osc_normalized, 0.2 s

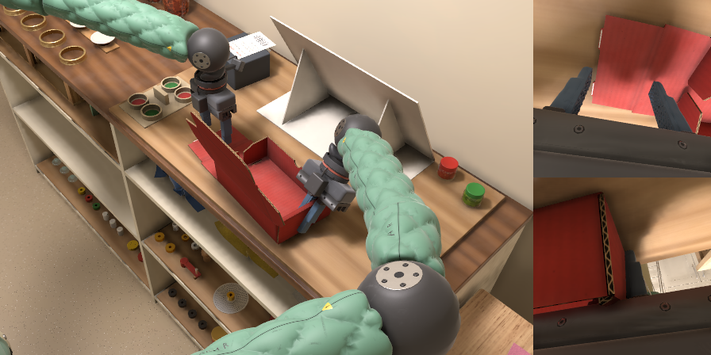R 738 68 34, -61 -8 -79, 13 -99 0, 9. L 707 380 53, 0 -6 -100, 14 -99 6, 70. Base. Camera 305 -531 939, 35 59 -72, 87 -50 1

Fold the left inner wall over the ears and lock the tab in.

[0.000, -0.003, -0.022, 0.000, 0.000, 0.000, 0.87, -0.004, -0.001, 0.004, 0.000, 0.000, 0.000, -0.28, 0.000, 0.000, 0.000]
